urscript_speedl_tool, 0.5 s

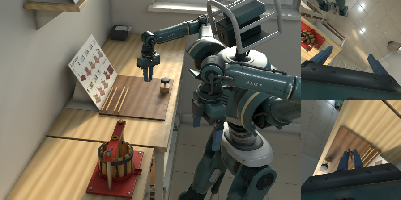R 0 934 1735, 0 100 -1, -81 0 -59, 17. L 168 679 923, 0 100 0, 36 0 -93, 110. Base. Camera 1158, 1 52 85, 100 -1 0

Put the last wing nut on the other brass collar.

speedl(in_tool([0.158, 0.231, -0.051, 0.01, 0.00, -0.42]), a=5) # right
rq_move(255) # right
speedl(in_tool([0.000, 0.000, 0.000, 0.00, 0.00, 0.00]), a=5) # left
rq_move(0) # left
set_base([0.000, 0.000, 0.000])
